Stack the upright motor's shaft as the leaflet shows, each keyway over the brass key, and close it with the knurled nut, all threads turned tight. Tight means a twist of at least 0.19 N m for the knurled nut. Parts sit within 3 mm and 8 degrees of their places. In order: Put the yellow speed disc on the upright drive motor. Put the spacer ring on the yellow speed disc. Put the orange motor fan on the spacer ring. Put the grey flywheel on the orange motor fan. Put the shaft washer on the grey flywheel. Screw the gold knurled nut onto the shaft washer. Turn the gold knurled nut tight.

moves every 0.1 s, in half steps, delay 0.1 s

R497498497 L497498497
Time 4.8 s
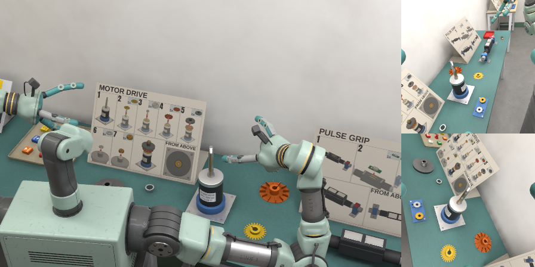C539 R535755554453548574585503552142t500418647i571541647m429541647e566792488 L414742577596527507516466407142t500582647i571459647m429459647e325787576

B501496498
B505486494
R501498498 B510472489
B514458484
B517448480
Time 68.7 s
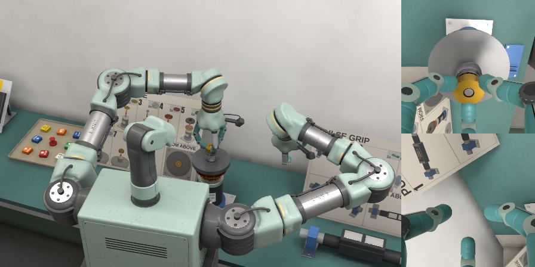C539 R569790596522584550405530490043t500471647i525515646m475514647e608754521 L509799610500600500511500401027t500521646i518489646m481490645e439736598

L499498497500602500500
hold
hold
hold
hold
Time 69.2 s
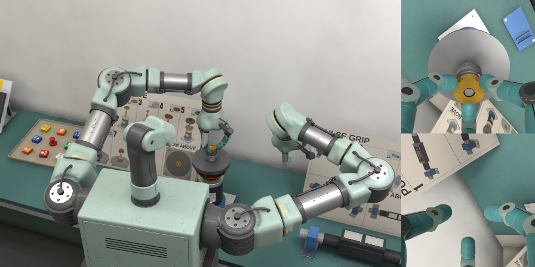C539 R569790596522584550405530490043t500471647i525515646m475514647e608754521 L509799610500600500457500410027t500522646i518489645m481490645e439734597

Lt500491497i492508496m511506495
L497498497500490500500t500497499i497503499m504502499
L497498497500450500500t500501500i501500500m499500500
L497498497500404500500t500502500i502499500m498499500e503516505
L499500497500370500500t500503500i502498500m497499500
L497498497501356498500t500503500i502498500
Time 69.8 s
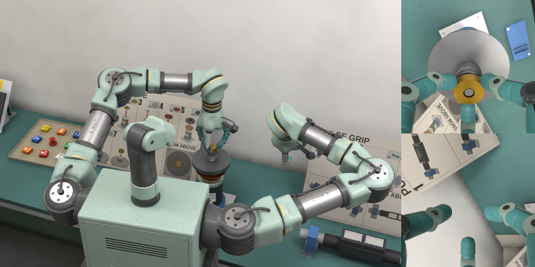C539 R569790596522584550405530490043t500471647i525515646m475514647e608754521 L509799610500600500487500401032t500524646i520488646m479488646e440734597

L497498497503352499500
L497496497502352501500i502499500m499499500
L496498499500352500500t500501500i502499500
L498496499500352500500
L498498499501352498500t500501500i502500500m499499500e504524508
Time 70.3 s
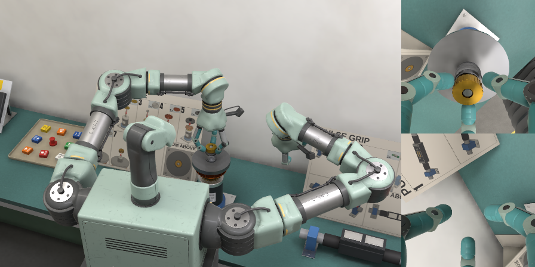C539 R569790596522584550405530490043t500471647i525515646m475514647e608753521 L509799610500600500580501440037t500527646i522486646m477487646e439737598

L496498499500350500500
L497498497500350500500t500501500
L497498497500350500500
L497496497500352500500m499499500
L497498497500352500500
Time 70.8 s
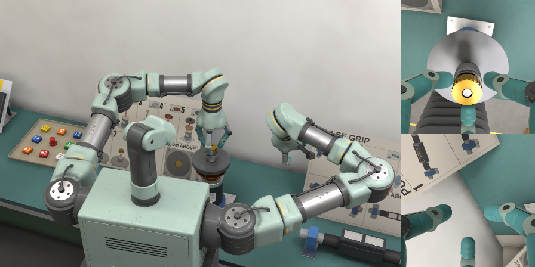C539 R569790596522584550405530490043t500471647i525515646m475514647e608753521 L509799610500600500591501541040t500528646i524486646m476486646e439741599

L497498497500352500500e505528506
L496498499500352500500
L497496497500352500500
L496496499500352500500
L497496497500352500500
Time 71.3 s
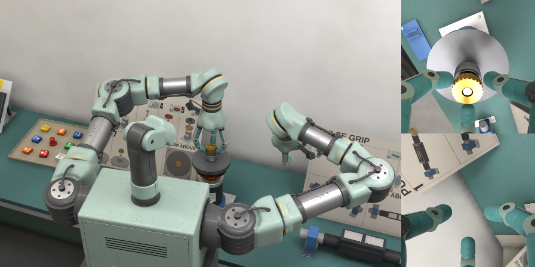C539 R569790596522584550405530490043t500471647i525515646m475514647e608753521 L509798610500600499509501600040t500528646i524486646m475486646e439746601

L499498497500352500500
L499498497500352500500e510532503
L499498497500352500500
L497498497500352500500
L496498499500352500500
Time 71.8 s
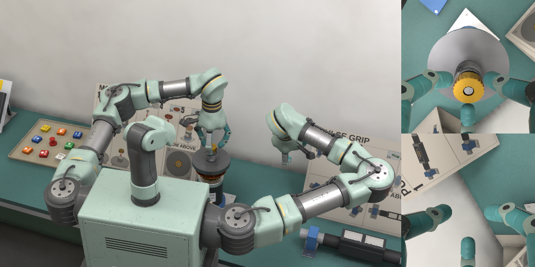C539 R569790596522584550405530490043t500471647i525515646m475514647e608753521 L509798610500600500417501556040t500528646i524486646m475486646e440751601

L496498499500352500500
L497496497500358500500
L497498497500398500500
L497496497500444500500
hold
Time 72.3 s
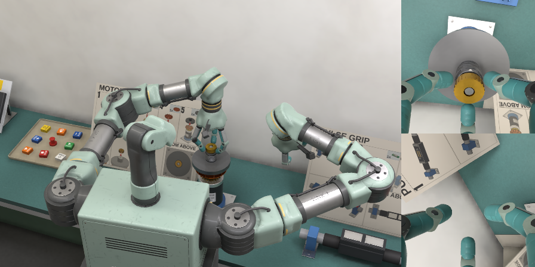C539 R569790596522584550405530490043t500471647i525515646m475514647e608753521 L509798610500600500406500466040t500528646i524486646m475486646e441756602

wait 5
L496498499
hold
hold
L497498497500502500500t500496500i497502500m503502500
L497498497500504500500
Lt500496500i497502500m503502500
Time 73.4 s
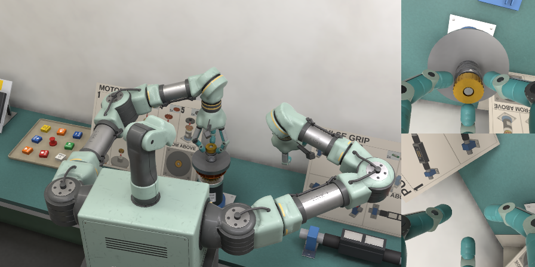C539 R569790596522584550405530490043t500471647i525515646m475514647e608753521 L509798610500600500407500462039t500527646i524487646m476486646e441757602

L496496499500506500500t500496500i497502500m503502500
L496496499500514500500t500496500i497502500m503502500
L498498499500530500500t500499500i496502500m503502500e503502499
L498498499500568500500t500498499i498501499
L498498499500604500500t500493497i492505496m507504497
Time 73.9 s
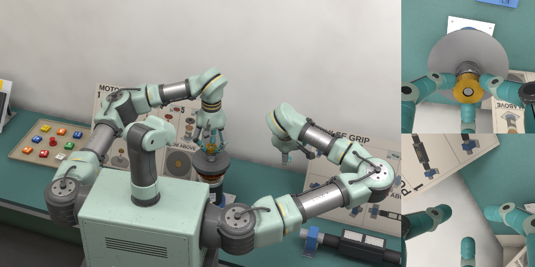C539 R569790596522584550405530490043t500471647i525515646m475514647e608753521 L509798610500600500405500470030t500523647i520488647m480489646e441756602

L496498499501632498500t500488495i487509493m513507494
L496498499501642498500t500487495i487509493m513507493
L498496499501646498500t500487495i486510493m514507493
L498496499500648500500m514508493
L499496497500648500500e502476494
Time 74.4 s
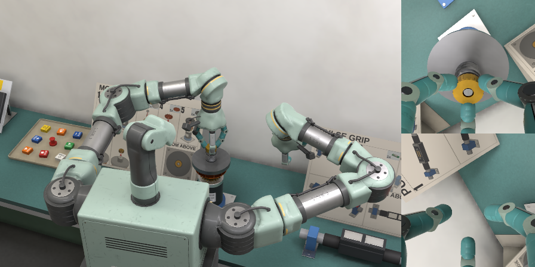C539 R569790596522584550405530490043t500471647i525515646m475514647e608753521 L509799610500600499415500553027t500521646i519489646m482489646e439751602

L499496497500648500500
L499496497501648498500
L499496497501648498500
L499496497501648498500
L499496497500646500500
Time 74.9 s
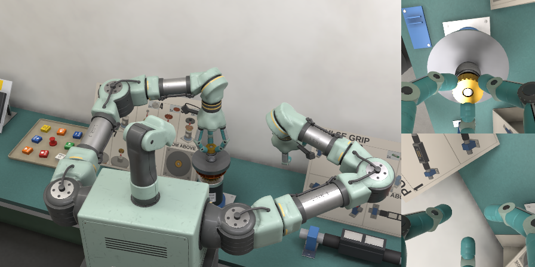C539 R569790596522584550405530490043t500471647i525515646m475514647e608753521 L509799610500600499505501600027t500521646i519489646m482489646e439746601

L499496497500646500500
L499496497500646500500e504486495
L497496497500648500500
L497496497500648500500
L497496497500648500500
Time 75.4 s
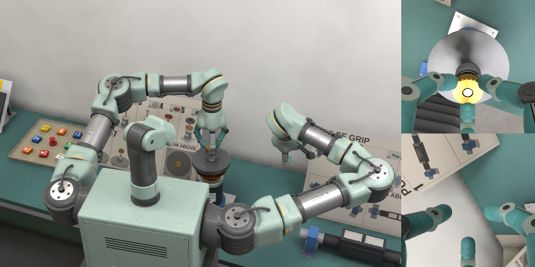C539 R569790596522584550405530490043t500471647i525515646m475514647e608753521 L509799610499600500589501546027t500521646i519489646m482489646e439741599

L497496497500648500500
L497496497501648498500
L497496497500648500500
L497496497500646500500
L497496497500646500500e505496497
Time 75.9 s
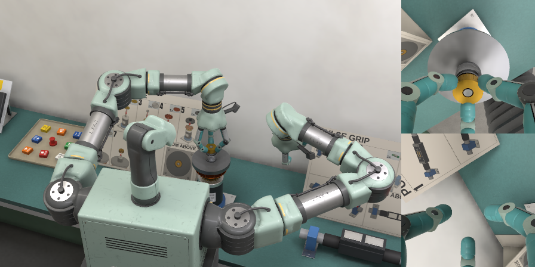C539 R569790596522584550405530490043t500471647i525515646m475514647e608753521 L509799610500600500583500445027t500521646i519489646m481489646e439737598

L497496497500646500500
L496496499500648500500
L496496499500648500500
L496496499500640500500
L496496499500600500500
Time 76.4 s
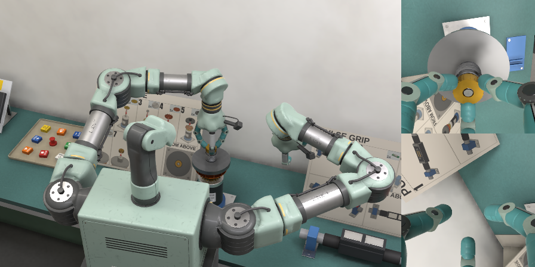C539 R569790596522584550405530490043t500471647i525515646m475514647e608753521 L509799610500600500493500400027t500521646i519489646m481489646e439735598

L496496499500554500500
Lt500492497i491507496m509506496
L498496499500504500500
hold
Lt500491496i491507495
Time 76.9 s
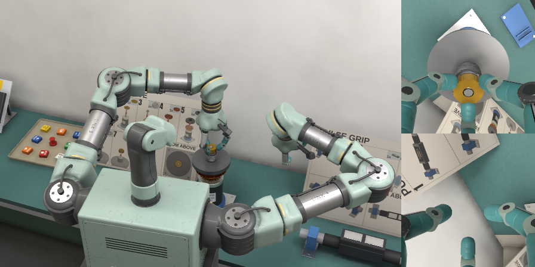C539 R569790596522584550405530490043t500471647i525515646m475514647e608753521 L509799610500600500451500413028t500522647i519490646m481489646e439734597

hold
Lt500495498i495503498m505503498
L496498499500498500500t500500501i500500501m501500500
L497498497500472500500t500501500i501499500m499499500
L497498497500426500500t500502500i502499500m498499500
L497498497500384500500t500503499i503498499m497498499
L497498497500360500500t500505500i504497500m495498500
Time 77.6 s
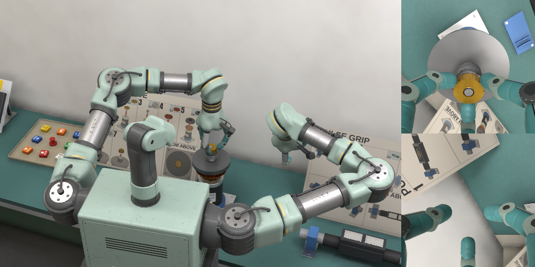C539 R569790596522584550405530490043t500471647i525515646m475514647e608753521 L509799610500600500472500404032t500524647i521489647m479488646e439734597

L497498497500352500500m495498500e503518505
L497498497500350500500t500502500m498499501
L496496499502350501500
L496496499502350501500
L496498499502350501500
